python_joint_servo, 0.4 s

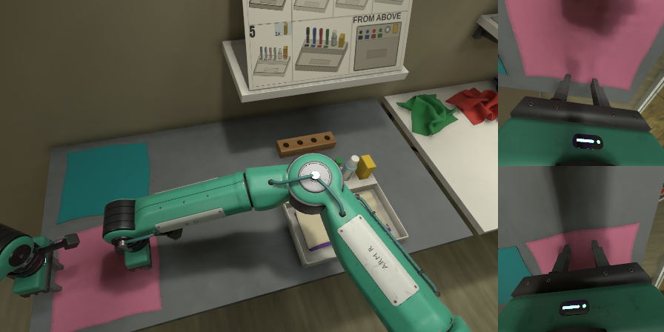R joints 99 -14 -104 74 -77 77 -4, 501 227 842, 0 1 -100, -100 0 0, 41. L joints 99 75 -104 111 90 -85 -55, 502 435 841, -1 0 -100, -100 1 1, 40. Torso joints 515. Base. Camera 217 88 1601, 53 -20 -82, -27 -96 6
right.servo_j([1.726, -0.239, -1.812, 1.296, -1.345, 1.339, -0.077])
right.gripper.move(0.041)
left.servo_j([1.720, 1.314, -1.807, 1.944, 1.572, -1.476, -0.959])
left.gripper.move(0.040)
torso.move(0.515)
base.move(0.000, 0.000, 0.000)

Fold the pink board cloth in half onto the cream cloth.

right.servo_j([1.700, -0.236, -1.835, 1.295, -1.364, 1.316, -0.073])
left.servo_j([1.685, 1.305, -1.817, 1.931, 1.556, -1.443, -0.962])
